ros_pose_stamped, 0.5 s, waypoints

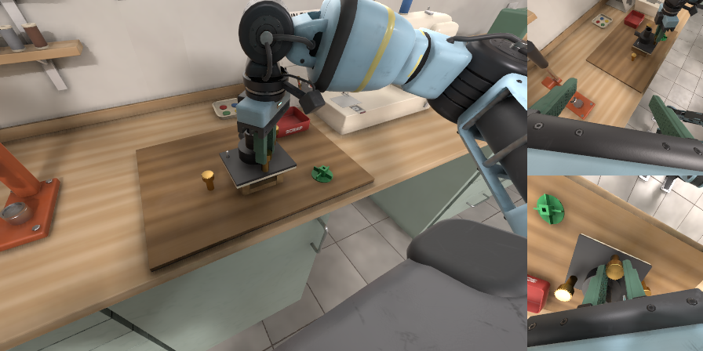R 494 -208 1025, 0 0 -100, -58 81 0, 25. L 484 241 1274, 37 -65 -67, -92 -36 -16, 110. Base. Head -29 45. Camera 188 -39 1306, 63 -34 -70, -48 -88 0
right_pose: {position: {x: 0.4938, y: -0.2081, z: 1.0249}, orientation: {x: -0.305, y: 0.952, z: 0.000, w: 0.001}}
right_gripper: {position: 0.0246}
left_pose: {position: {x: 0.4836, y: 0.2406, z: 1.2742}, orientation: {x: 0.736, y: -0.540, z: 0.374, w: 0.166}}
left_gripper: {position: 0.1100}
base: {forward: 0.0000, left: 0.0000, turn_left: 0.000}
head: {pan: -0.498, tilt: 0.779}

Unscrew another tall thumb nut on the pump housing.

right_pose: {position: {x: 0.4943, y: -0.2083, z: 1.0249}, orientation: {x: -0.158, y: 0.987, z: 0.000, w: 0.001}}
right_gripper: {position: 0.0396}
left_pose: {position: {x: 0.4839, y: 0.2404, z: 1.2744}, orientation: {x: 0.736, y: -0.540, z: 0.374, w: 0.166}}
base: {forward: 0.0001, left: 0.0000, turn_left: 0.000}
